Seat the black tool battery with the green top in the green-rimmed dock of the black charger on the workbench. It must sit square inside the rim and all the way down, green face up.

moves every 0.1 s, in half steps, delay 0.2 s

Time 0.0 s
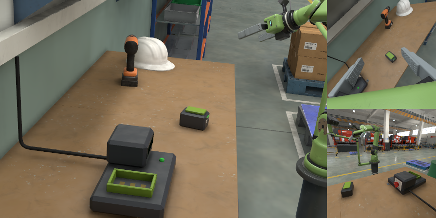C522 R578589642436551558574518565104

hold
R494512505500498497500
R486532512501494496500
R476556524500488493500
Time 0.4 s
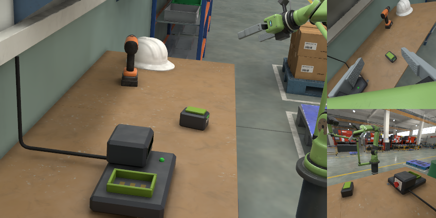C522 R578589642436551558574518565104

R467576533500484490500
R462588537498482489500
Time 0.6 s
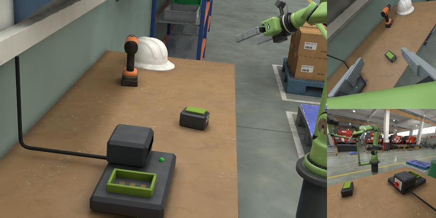C522 R576595645435553555571516568104

R462588537498482489500
R462590540499482487500
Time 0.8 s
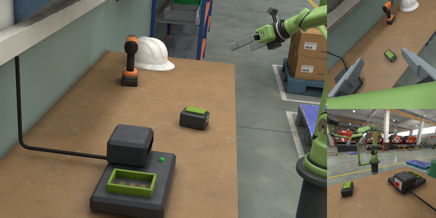C522 R572604649434556551567513573104

R464588541499482487500
R462588540499482487500
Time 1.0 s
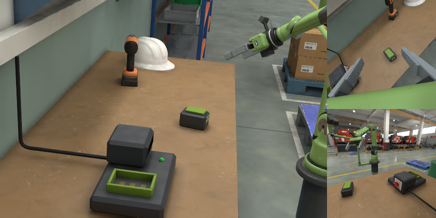C522 R568614653434559546563511577104

R462586540499482487500
R464588538499482487500
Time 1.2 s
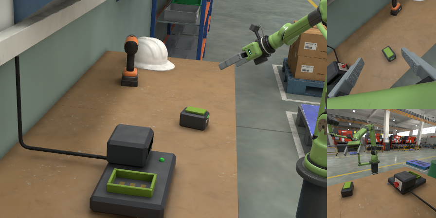C522 R564623657434562541558508581104

R464588538500482490500
R464588538500484490500
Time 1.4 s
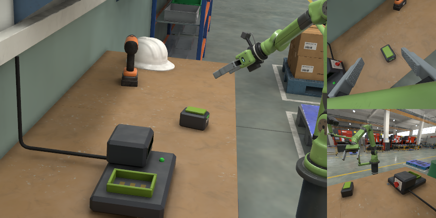C522 R561630660434565538554506584104

R464588538499484487500
R463588535499482487500
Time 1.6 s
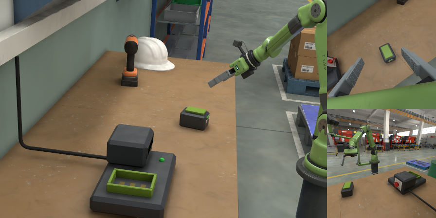C522 R556641665434568532548504588104

R467582530501484488500
R471572524500486490500
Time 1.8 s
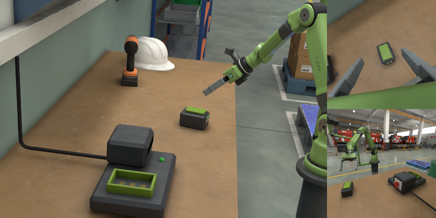C522 R552651669436571528542502591104

R475560519499488492500
R482542512499492494500
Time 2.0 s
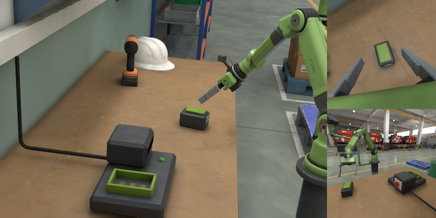C522 R549657671437573525538501592104

R488526506
R495512504501498498500
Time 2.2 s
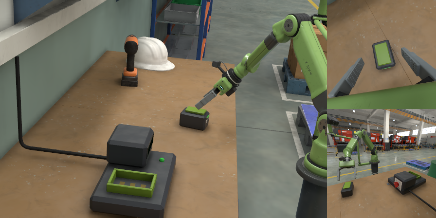C522 R546664673438575521534501594104

hold
R500500500
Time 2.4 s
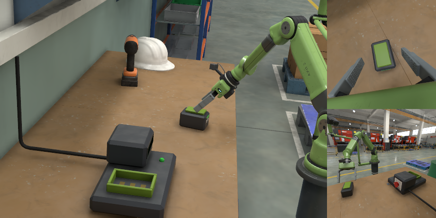C522 R546665673438576521533500594104

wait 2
R496508502
R490520503
